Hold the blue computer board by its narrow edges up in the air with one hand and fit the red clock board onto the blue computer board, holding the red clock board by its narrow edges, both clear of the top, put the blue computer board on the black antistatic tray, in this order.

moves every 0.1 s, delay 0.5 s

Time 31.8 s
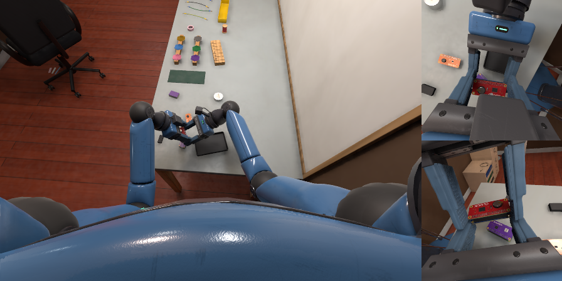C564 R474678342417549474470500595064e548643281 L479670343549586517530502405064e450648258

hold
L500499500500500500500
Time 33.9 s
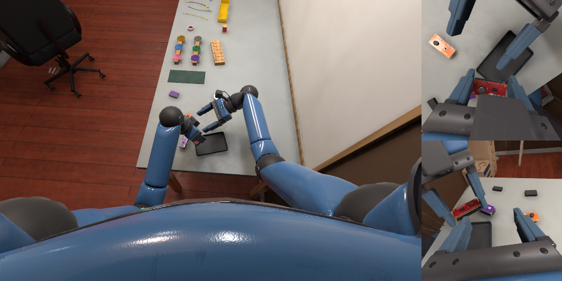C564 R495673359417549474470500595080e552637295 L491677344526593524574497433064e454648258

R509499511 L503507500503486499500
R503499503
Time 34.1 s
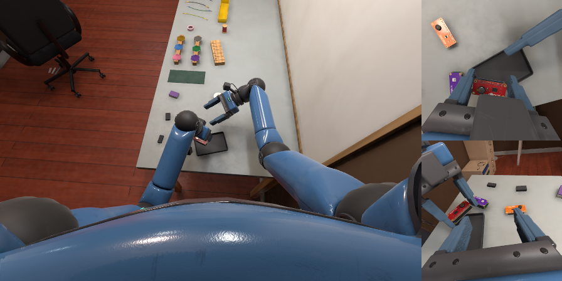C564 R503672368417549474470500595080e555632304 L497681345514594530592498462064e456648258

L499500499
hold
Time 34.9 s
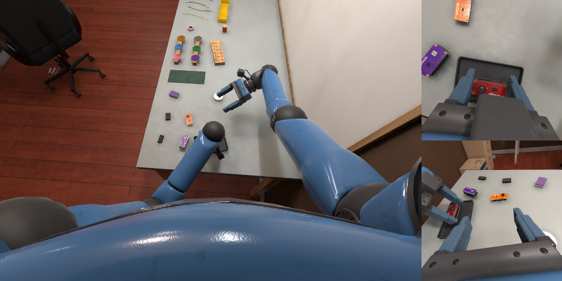C564 R515671382417549474470500595080e561614323 L503689347494592539598498520064e461648261

hold
hold
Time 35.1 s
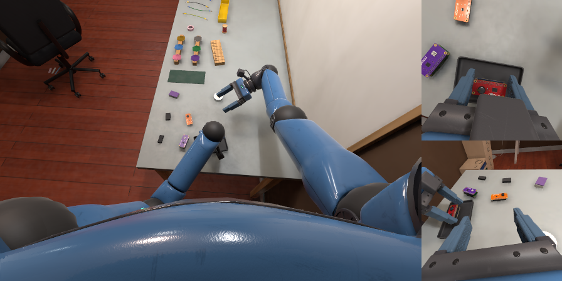C564 R515671382417549474470500595080e561614322 L503689347494592539598498520064e461647260

L500506500499500500500
L500511500
L500511500499500500500
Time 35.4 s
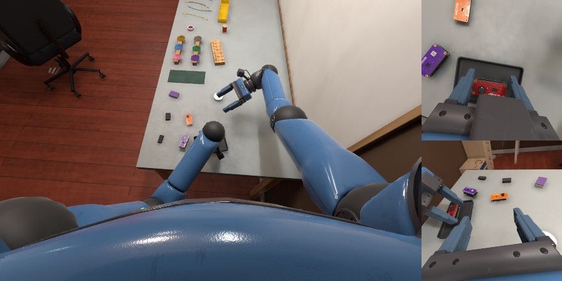C564 R515671382417549474470500595080e561614322 L503689348494592539598498520064e461647261

L500509500
L500506500
L500504500
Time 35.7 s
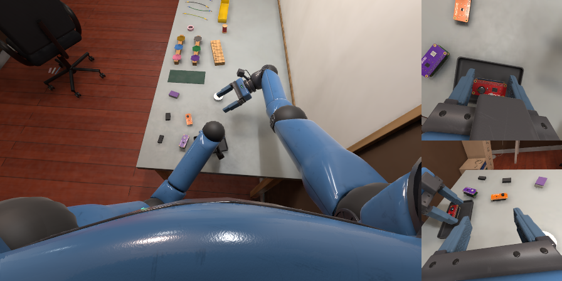C564 R515671382417549474470500595080e561614322 L503689348494592538598498520064e461647261

hold
hold
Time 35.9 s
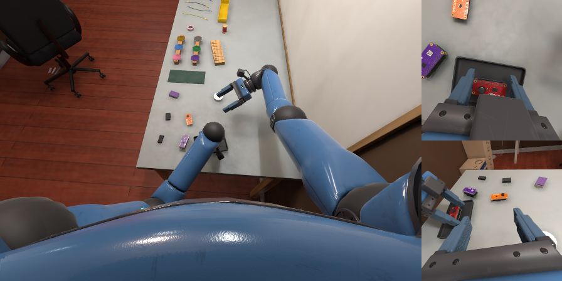C564 R515671382417549474470500595080e561614322 L503692348494593537598498520064e461647261

L500501500500500500513
hold
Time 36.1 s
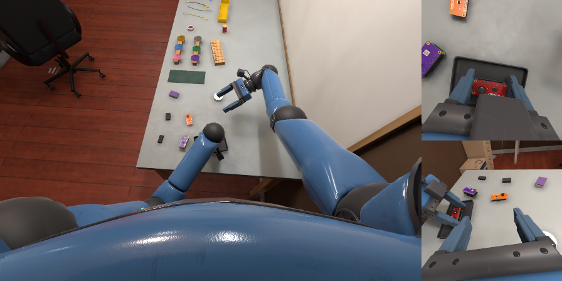C564 R515671382417549474470500595080e561614322 L503694348494593537598498520064e461647261

hold
hold
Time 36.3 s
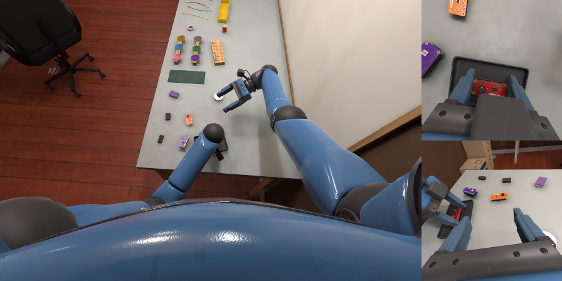C564 R515671382417549474470500595080e561614322 L503695348494593537598498520064e461647261

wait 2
L500498499
L500492498
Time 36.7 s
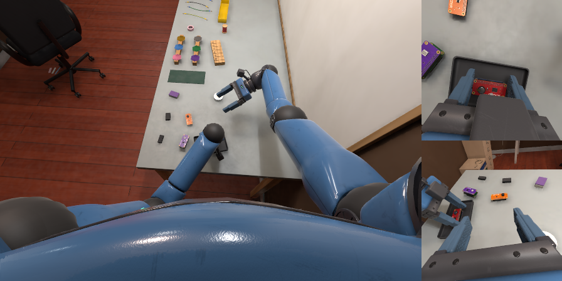C564 R515671382417549474470500595080e561614322 L503695348494593537598498520064e461647261

L500484497
L501472494
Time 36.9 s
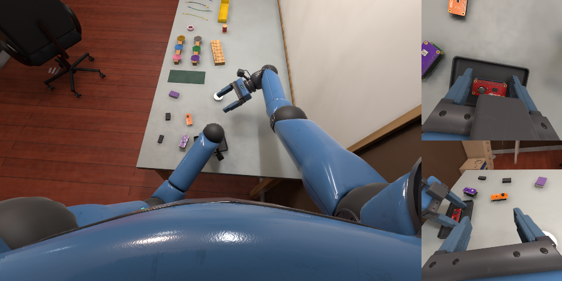C564 R515671382417549474470500595080e561614322 L503695348494593537598498520077e461647261

L501462492
L501462493
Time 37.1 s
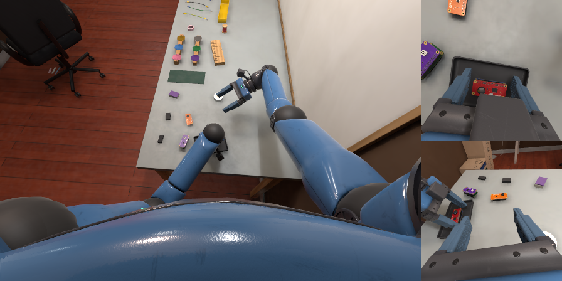C564 R515671382417549474470500595080e561614322 L503695348494593537598498520077e461647261

L501468494
L501481496
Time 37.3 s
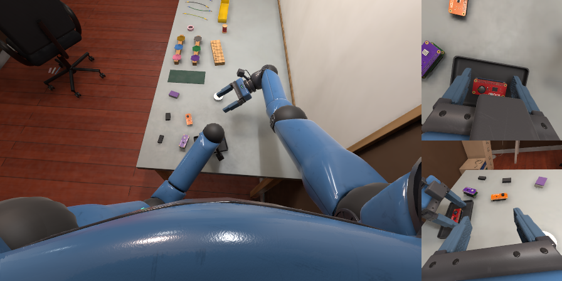C564 R515671382417549474470500595080e561614322 L503694347494593537598498520077e461647261

hold
hold
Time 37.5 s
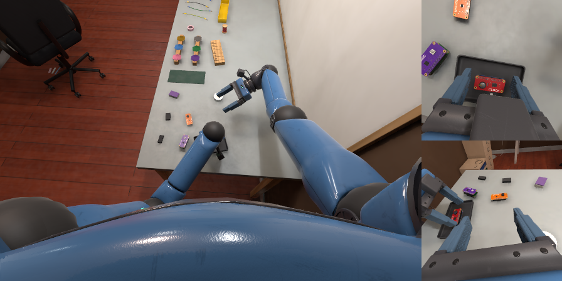C564 R515671382417549474470500595080e561614322 L503688346494593537598498520077e461647260

hold
hold
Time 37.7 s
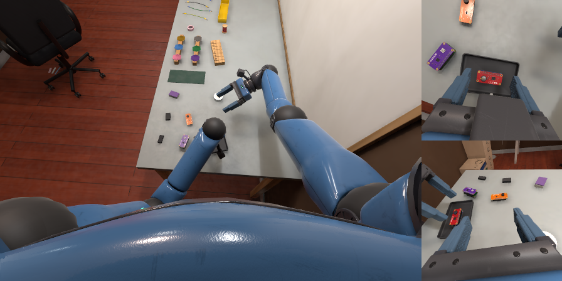C564 R515671382417549474470500595080e561614322 L504679345494593537598498520077e461647261

hold
hold
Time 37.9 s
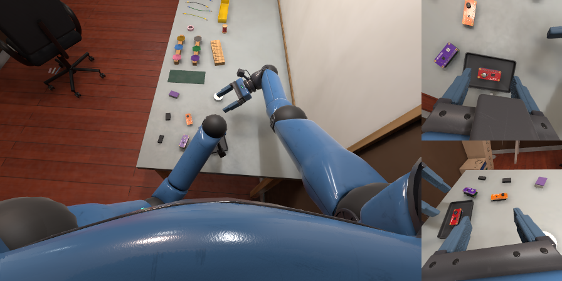C564 R515671382417549474470500595080e561614322 L504675344494593537598498520077e462647262

hold
hold
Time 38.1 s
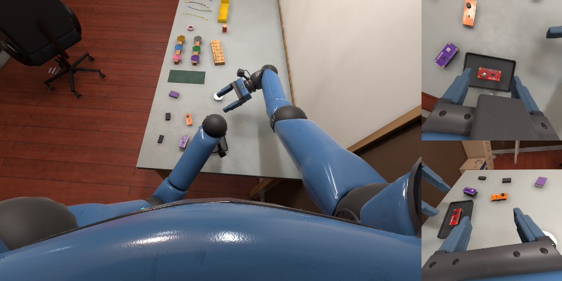C564 R515671382417549474470500595080e561614322 L504675344494593537598498520077e462647262

hold
hold
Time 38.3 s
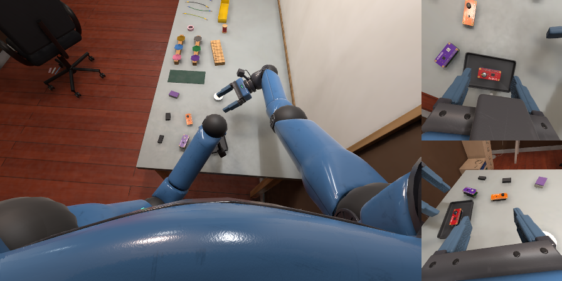C564 R515671382417549474470500595080e561614322 L504675344494593537598498520077e462647262

hold
hold
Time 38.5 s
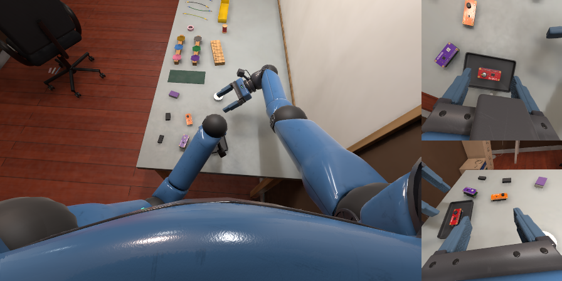C564 R515671382417549474470500595080e561614322 L504675344494593537598498520077e462647262

hold
hold
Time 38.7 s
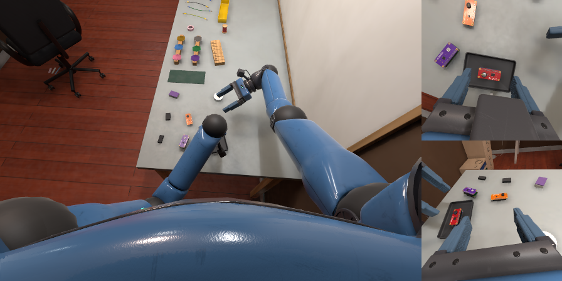C564 R515671382417549474470500595080e561614322 L504675344494593537598498520077e462647262

done
